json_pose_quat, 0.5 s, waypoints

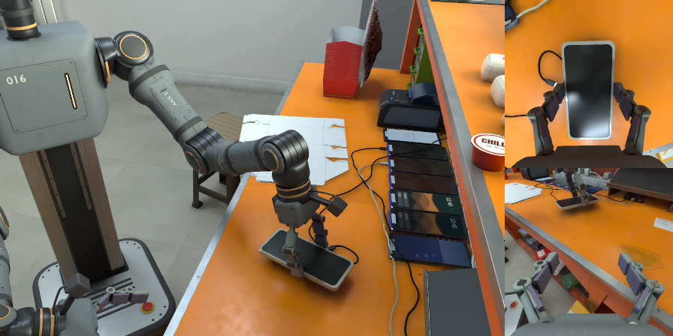R 639 44 51, 12 92 -37, 99 -13 0, 100. L 640 366 38, 28 12 -95, 41 -91 1, 83. Camera 1100 -26 650, -72 41 -56, 50 87 0
{"right": {"position": [0.639, 0.044, 0.051], "rotation": [0.370, -0.622, -0.546, -0.421], "gripper": 0.100}, "left": {"position": [0.640, 0.366, 0.038], "rotation": [0.029, -0.967, -0.206, -0.148], "gripper": 0.083}}

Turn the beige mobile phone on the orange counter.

{"left": {"position": [0.656, 0.268, 0.039], "rotation": [0.074, -0.857, -0.493, -0.131], "gripper": 0.074}}
